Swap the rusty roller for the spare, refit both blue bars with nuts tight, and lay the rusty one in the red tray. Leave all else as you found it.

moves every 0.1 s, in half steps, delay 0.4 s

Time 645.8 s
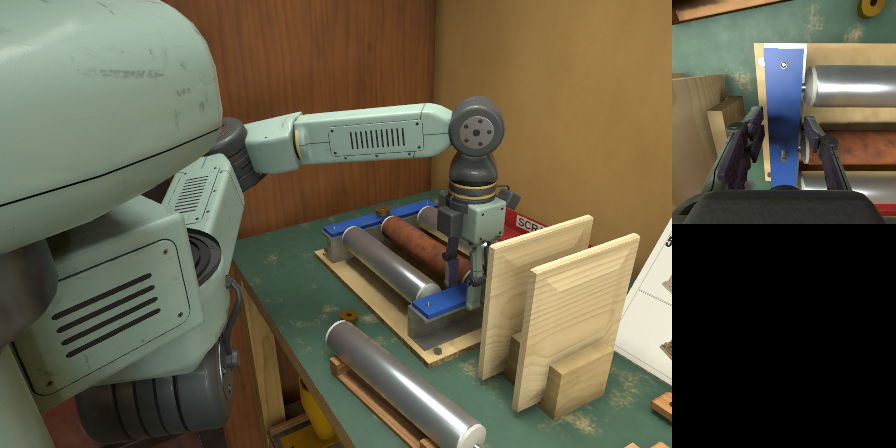C524 R542598402500600500456500590052e453547418

R500500500500500500490
R500500500500500500490
hold
R500492500
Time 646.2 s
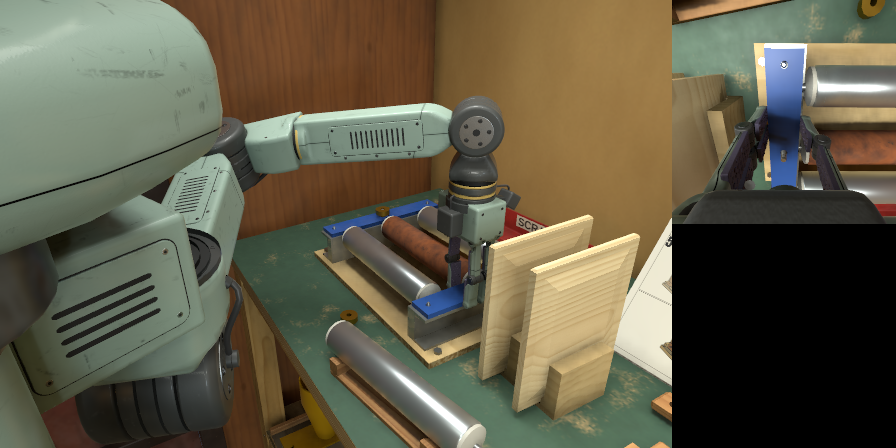C524 R542598402500600500456500590040e453547418

R500476500
R500462500
R500456500
R491456505
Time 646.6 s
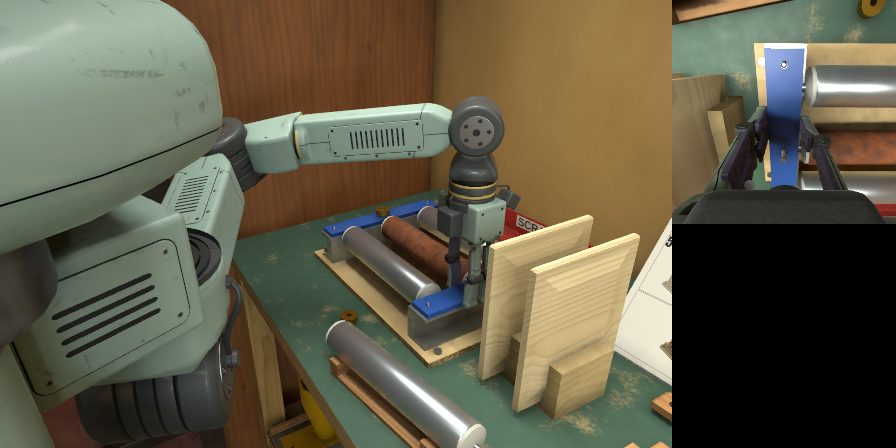C524 R542598402500600500456500590040e453547418

R474460514500504500500
R451468524499516499500
R426472535501532499500e422496491
R410480545501544499500e407492484
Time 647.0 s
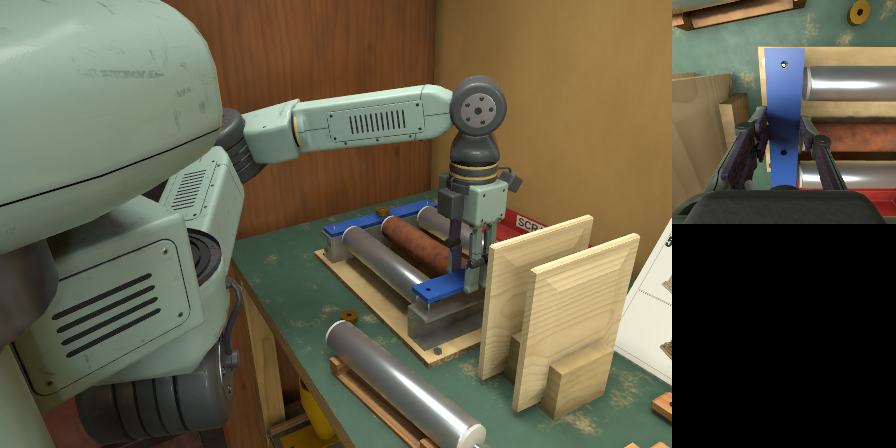C524 R541590403500600500456500590040e453544417

R400486549500554500500e400502480
R397494549499558501500e402500472
R399502550501558501500e403492463
R399508550501560501500e406498460
